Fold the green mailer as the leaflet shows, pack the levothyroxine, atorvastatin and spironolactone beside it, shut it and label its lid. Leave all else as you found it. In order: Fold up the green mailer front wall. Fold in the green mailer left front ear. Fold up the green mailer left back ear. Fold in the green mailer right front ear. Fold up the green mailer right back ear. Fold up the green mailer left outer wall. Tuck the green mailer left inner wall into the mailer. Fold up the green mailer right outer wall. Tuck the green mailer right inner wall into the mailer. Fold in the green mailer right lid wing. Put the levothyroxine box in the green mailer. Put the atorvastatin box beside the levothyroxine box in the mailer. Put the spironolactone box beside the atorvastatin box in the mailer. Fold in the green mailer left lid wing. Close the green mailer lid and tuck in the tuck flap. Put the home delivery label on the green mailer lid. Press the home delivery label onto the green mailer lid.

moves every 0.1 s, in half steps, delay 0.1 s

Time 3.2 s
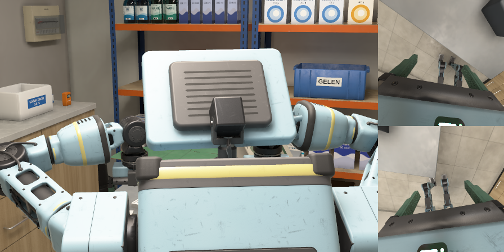C514 R547623532500600500600500503110e623582534 L465633549500600500600500504110e396591518

hold
R500496500e501504503 L500496500
R500488500e494514511 L500486500e500506504
R500476500e490514515 L500474500e504506508
R500464500e488504515 L500466500e504498508
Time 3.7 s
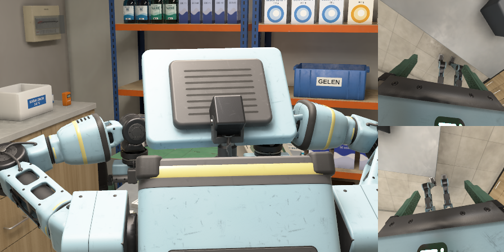C514 R547621532500600500600500503110e622584535 L465631549500600500600500504110e396591518

R500456500502500501500e488492510 L500456500502500501500e504486506
R500448500e486484508 L500448500e505476504
R500446500e487478506 L500446500e506472502
R498454499e490474503 L500454500e504470500
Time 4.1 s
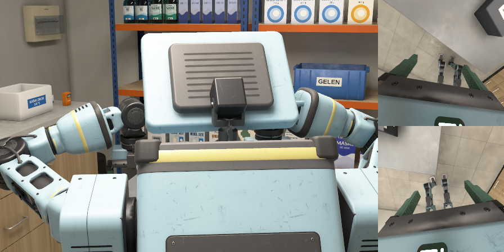C514 R547610532500600501600500503110e620582537 L465620549500600501600500504110e397588519

R500456500e492470499 L500456500e503466497
R500462500e496474499 L500462500e503470499
R501462498e494474500 L501462498e503472497
R500458500503500499500e494470498 L500458500e502466494
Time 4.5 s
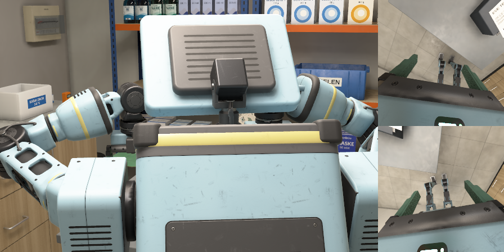C514 R547600532500600500600500503110e618576537 L465610549500600501600500503110e398581519

R500458500e496466494 L500456500e502464494
R500454500e496464492 L500454500502500501500e505464493
R500452500e495464492 L500452500e505460493
R501458498e497468490 L500458500e504462491
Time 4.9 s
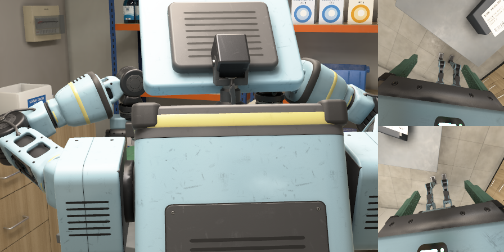C514 R547589532500600502600500503110e617567535 L465598549500600502600500503110e400570518

R499462497e498468489 L500460500e504464489
R498458499e497464484 L500458500e505462487
R500458500e498466482 L500460500e507464486
R499464502e500470478 L500466500e508468484
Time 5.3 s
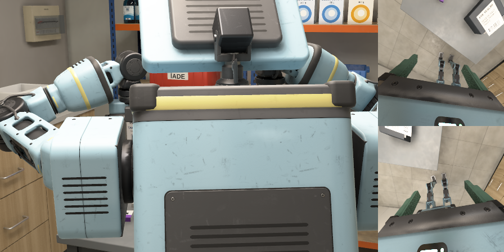C514 R547580532500600501600500503110e616561533 L465590549500600502600500503110e401564516

R499478502e501476475 L500478500498500499500e507472481
R499490502497500501500e503486482 L499490502e509490488
R500502504e502500494 L499504502498500499500e507508498
R501506503498500499500 Le502512505
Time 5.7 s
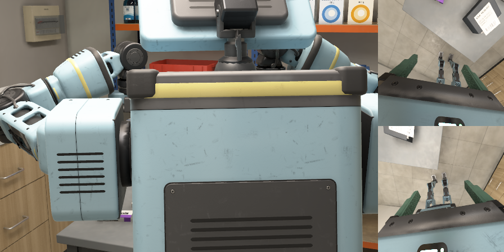C514 R547577532500600500600500503110e616555528 L465586549500600501600500503110e403558513

L499494502500500500500
L500492500
hold
hold
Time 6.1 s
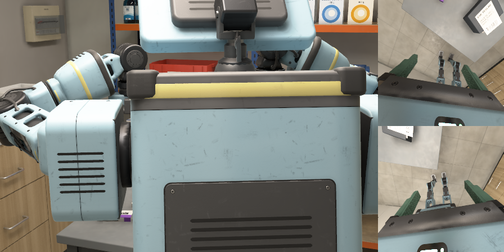C514 R547577532500600500600500503110e616556529 L465587550500600500600500503110e403560513

B500498501
B501495503
B502491505
B503487506
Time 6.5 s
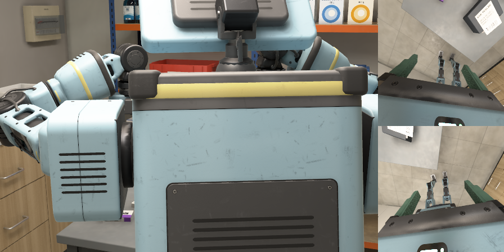C514 R548577532500600500600500503110e617556529 L466587549500600500600500504110e404560513

B503484508
B503481510
R500498500 B504477512
B505475513
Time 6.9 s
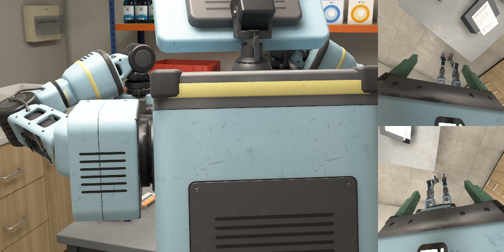C514 R553577535500600500600500506110e621556533 L471587550500600500600500507110e409560512

B506472514
B506470516
B507468517
B507466518
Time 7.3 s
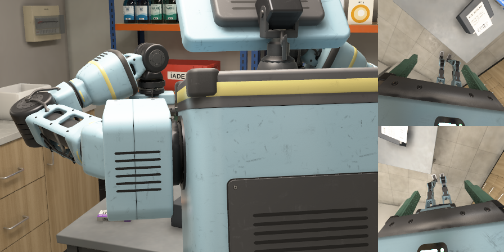C514 R561577540500600500599500511110e629556541 L479587551500600500599500511110e418560510

B507465518
B507463519
B508463519
B508463519
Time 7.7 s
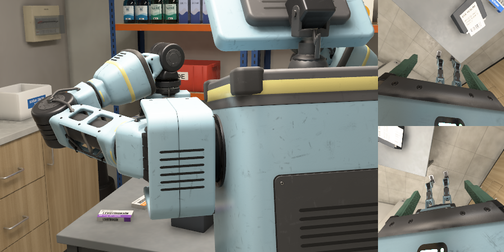C514 R572577546500600500599500516110e639556551 L489587552500600500599500517110e430560508

B508462520
B507462520
B507463519
B507465518
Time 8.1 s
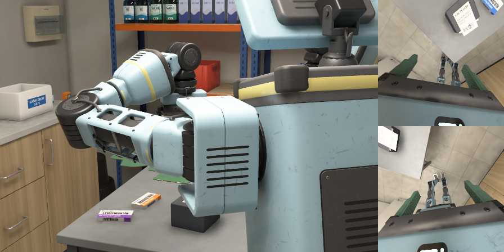C514 R582577553500600500597500522110e649556562 L499587554500600500597500523110e443560506

B507466517
B507468517
B506470516
B506472515
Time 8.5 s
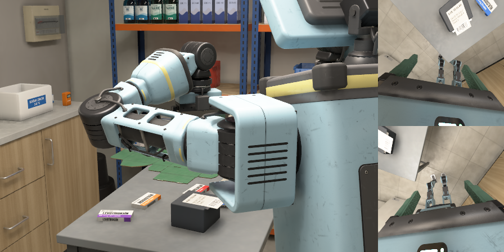C514 R591577560500600500596500528110e658556573 L508587557500600500596500528110e455560506

B505475513
B504478511
B504480510
B503483509
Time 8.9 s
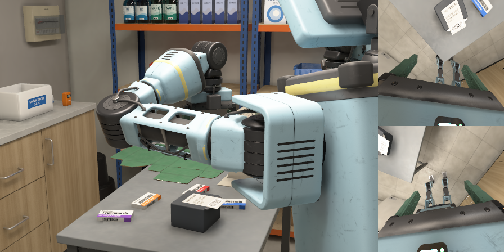C514 R598577566500600500595500532110e665556583 L515587559500600500595500532110e465560506

B502487507
B502491505
B501494503
hold
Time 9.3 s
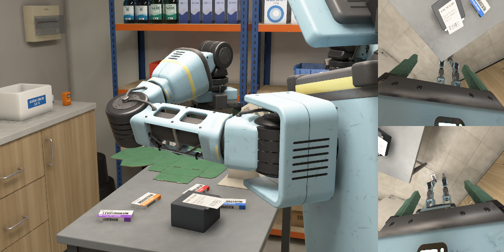C514 R600577568500600500594500533110e667556586 L517587560500600500594500534110e469560506

B501499501
B502498502
B503495503
B504492504
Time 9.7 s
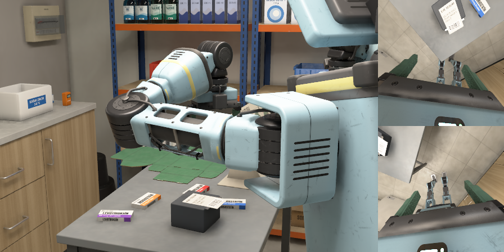C514 R600577569500600500594500534110e667556587 L517587560500600500594500534110e470560506

B505490506
B506488507
B507487508
B508485510
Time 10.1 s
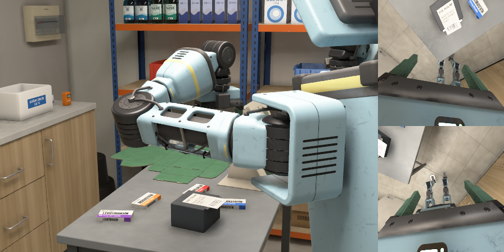C514 R603577573500600500593500536110e669556593 L520587562500600500593500536110e473560508

B509483511
L502500501 B510481512
B511479513
B512477514
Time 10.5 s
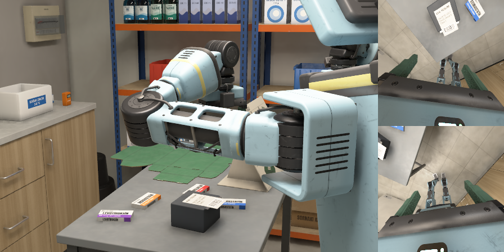C514 R605577580500600500592500539110e671556602 L523587566500600500592500540110e478560510

B513476515
B513474516
B514473517
B516472518
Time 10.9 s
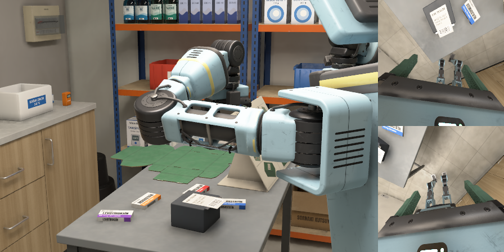C514 R609577590500600500590500544110e673556615 L527587572500600500590500544110e485560513

B517470519
B517468520
B517467521
B518466522
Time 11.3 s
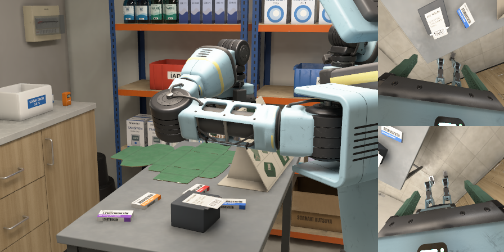C514 R612577601500600500587500548110e674556627 L531587578500600500587500549110e491560517

B519466522
B519464522
B519464523
B520463524
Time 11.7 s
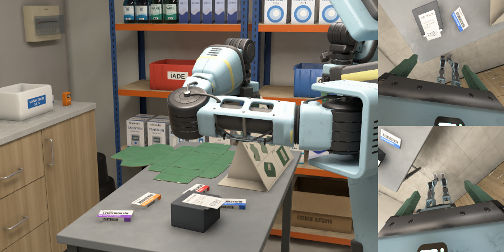C514 R615577616500600500583500555110e676556650 L537587588500600500583500556110e503560524

B521462524
B521461524
B521462524
B521461525
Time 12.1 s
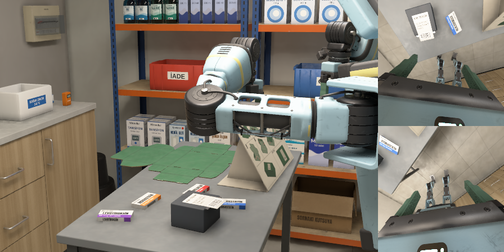C514 R617577630500600500580500560110e675556664 L541587596500600500579500561110e510560529

B521461525
B522461525
B522461525
B521461524
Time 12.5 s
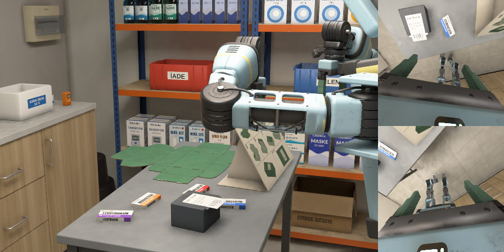C514 R618577645500600500575500567110e673556685 L545587606500600500574500567110e519560537

B521461524
B521461524
B520462524
B520463524
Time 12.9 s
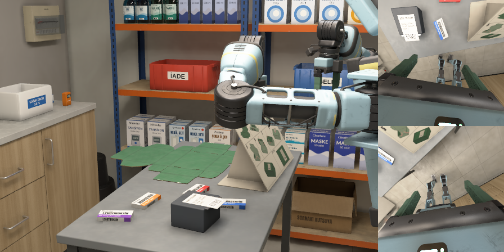C514 R618577663500600500569500573110e669556709 L548587618500600500568500573110e530560548

B520464523
B519464523
B519465522
B519466522
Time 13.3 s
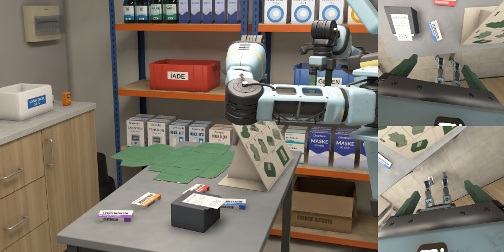C514 R617577677500600500563500577110e665556728 L550587627500600500563500578110e537560556

B518467521
B517468520
B516470519
B515471518
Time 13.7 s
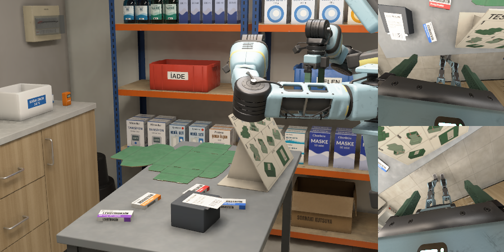C514 R615577689500600500559500581110e661556740 L551587635500600500558500581110e541560562

B515472517
B514474517
B513475516
B512477514
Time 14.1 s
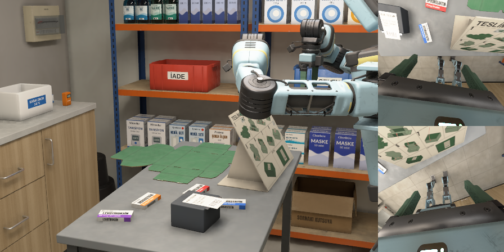C514 R613577701500600500554500584110e654556756 L552587643500600500553500584110e547560571

B511479513
B510481512
B510482511
B509484510
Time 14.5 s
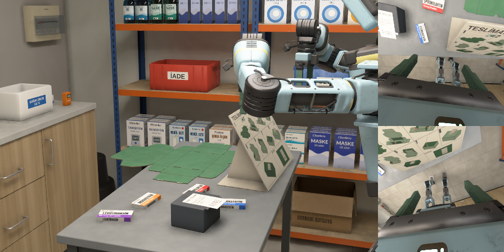C514 R611577708500600500551500586110e651556763 L553587648500600500551500586110e549560575

B507486509
B506488508
B505490506
B504492505
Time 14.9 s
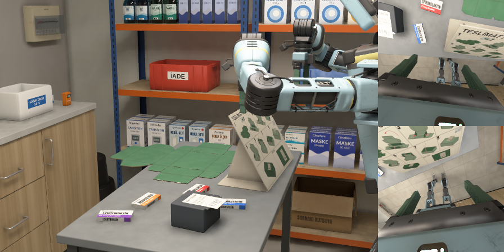C514 R609577713500600500549500587110e648556770 L553587652500600500548500588110e551560579

B503494504
B502496502
hold
hold
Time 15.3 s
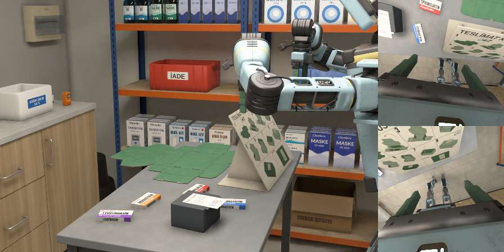C514 R609577715500600500548500588110e647556773 L553587653500600500548500588110e552560581

hold
hold
hold
hold
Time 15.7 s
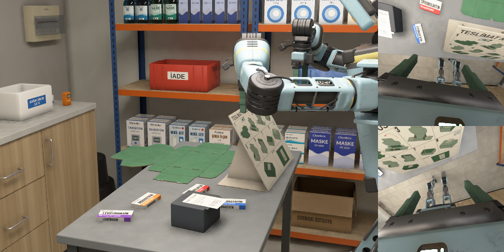C514 R609577715500600500548500588110e647556773 L553587653500600500548500588110e552560581

B505499500
B516497501
B529495503
B541493504
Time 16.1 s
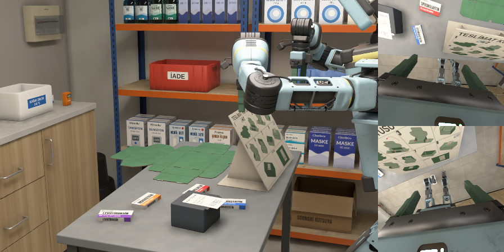C514 R606576717500600501548500588110e644556775 L550586655500600500547500588110e550560583

B550492504
B557490504
B559490505
B560490505
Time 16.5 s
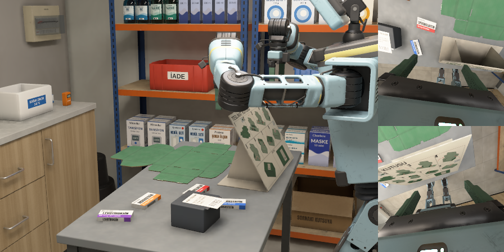C514 R583577733500600500547500588110e620556792 L528587670500600500546500589110e529560598

B557490505
B552491504
B543493504
B533495503
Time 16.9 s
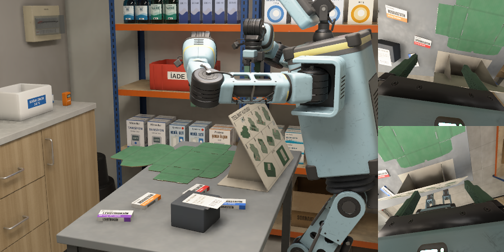C514 R565577746500600500546500589110e603556803 L510587682500600500545500589110e515560608

B521496502
hold
hold
hold
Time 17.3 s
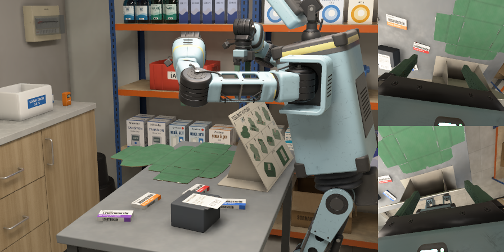C514 R558577750500600500545500589110e594556809 L504587686500600500544500590110e507560614

hold
hold
hold
hold
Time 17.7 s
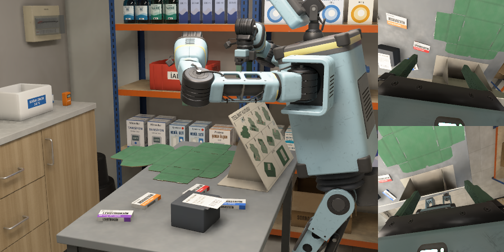C514 R559577749500600500545500589110e595556808 L505587686500600500544500590110e507560613

hold
hold
hold
hold
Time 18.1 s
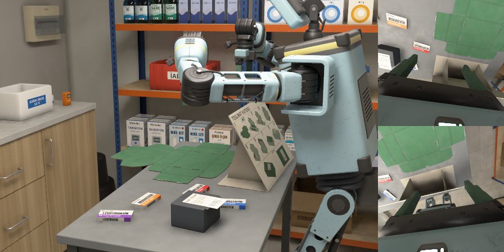C514 R559577749500600500545500589110e595556808 L505587686500600500544500590110e507560614

Le503480493
Le505460487
Le507454486
L502500501e507456488
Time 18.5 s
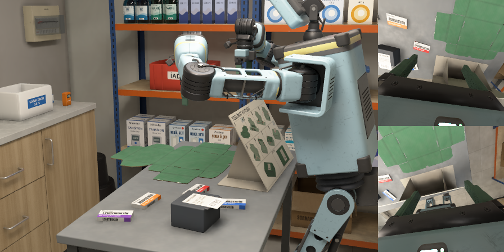C514 R559577749500600500545500589110e595556808 L505587686500600500544500590110e508555612

Le509454488
Le510458491
Le512454492
Le513454494
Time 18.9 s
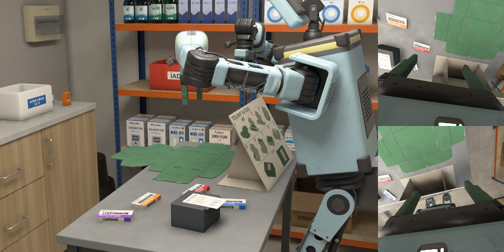C514 R559576749500600500545500589110e595556808 L505586686500600500544500590110e510546610

Le512458496
Le510470497
hold
hold
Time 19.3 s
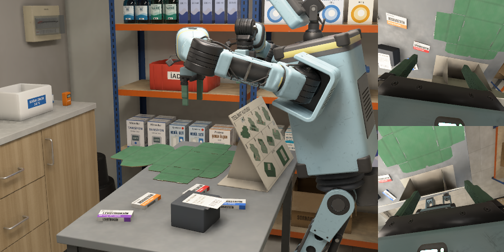C514 R559577749500600500545500589110e595556808 L505587686500600500544500590110e512537609

hold
L499500502
Re512474507
Re524448511
Re528442511
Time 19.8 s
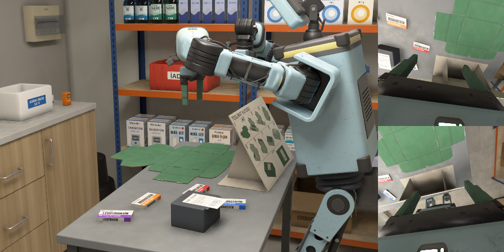C514 R559577749500600500545500589110e596554809 L505587686500600500544500590110e512537609

Re528444506
Re527444502
R500500500e526444499
Re526442495
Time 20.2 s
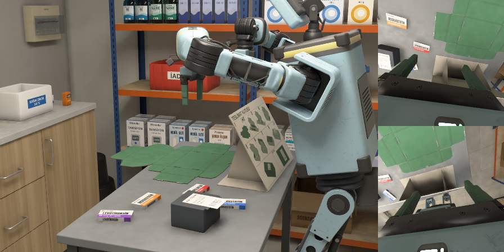C514 R559577749500600500545500589110e602541810 L505586686500600500544500590110e512537609

Re526448495
Re525446490
Re519458490
hold
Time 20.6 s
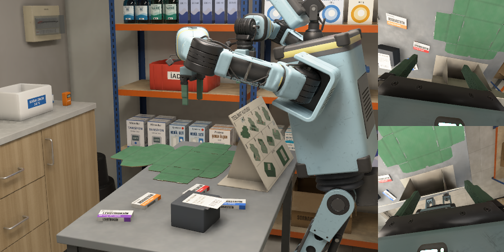C514 R559577749500600500545500589110e607529809 L505587686500600500544500590110e512537609

hold
hold
R500500500
hold
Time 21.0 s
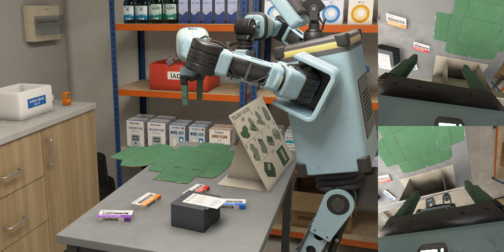C514 R559577749500600500545500589110e608527808 L505587686500600500544500590110e512537609

R486522503500500500486 L514518507501514498460
R456562509500498500500 L535552521502536494460
R435590514e457544495 L546576532503550493460e484532526
R430596516500498500500e458544493 L549582535503554493460e484532532
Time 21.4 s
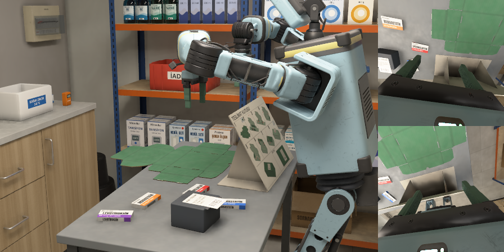C514 R553586751500600500544500590096e603533808 L510594689503600501560498580080e510541612

R430596515e457548490 L553580535503556493460e484538537
R433594513499496502500e458552486 L551578534504556491460e487540540
R432594515e461552485 L549580533504556491460
R430598516501498503500 L549582533505556493470
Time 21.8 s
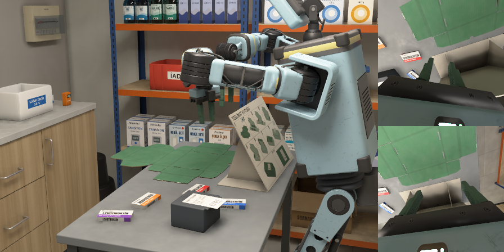C514 R538607754500600500543500590096e593544805 L521612696509600500588492548023e507550621

R430598515501498503500 L549580533503554493500
R429596514 L549578533504556491500
R430596515499498502500 L548580533504556491500e499546555
R430596515499496502500 L548580531505554493500
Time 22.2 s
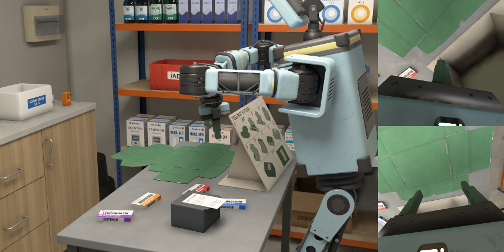C514 R524626757500600500542500591096e586554800 L531628703515599498598486512000e506559630

R430596515 L548580533505554493500
R430596515501498503500 L546580532503556493500
R446592512 L535580526502544494500
R474582505 L517578513501520496500e513544528
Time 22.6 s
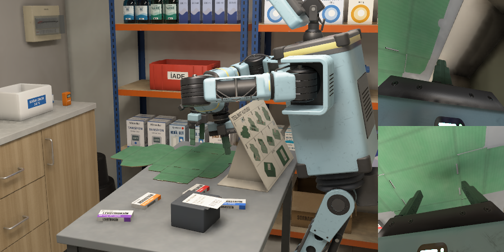C514 R509647760499600500540500592096e577569790 L542646710518598493593480470000e507570644

R493564502 L504568501e509534510
R498544499 L500550500
R501528498 L500532500
hold
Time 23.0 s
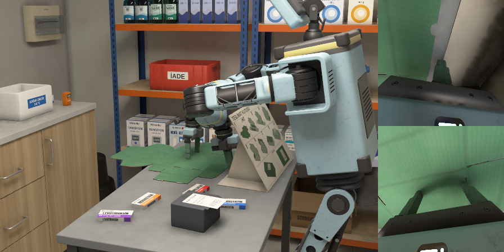C514 R506660761499600501540499592096e575577784 L544661712519598491590479461000e510579648

hold
hold
hold
hold
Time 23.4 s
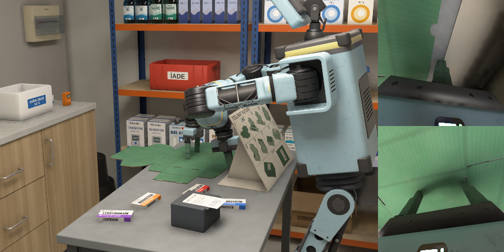C514 R506660761499600501540499592096e575577783 L544661712519598492590479461000e510579648

R501524498 L480504508
R501526498 L465500513
L465496513
L483488506
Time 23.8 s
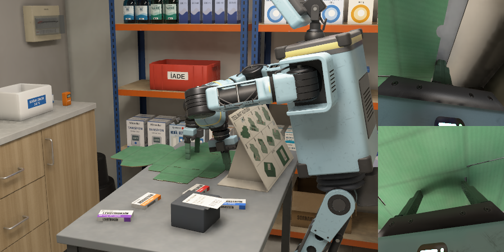C514 R506660761499600501540499592096e574578783 L541661713520598491590479461000e510579648

L488472504501500498500
L483458506498500493500
L475450510495500490500
L472454513495500490500
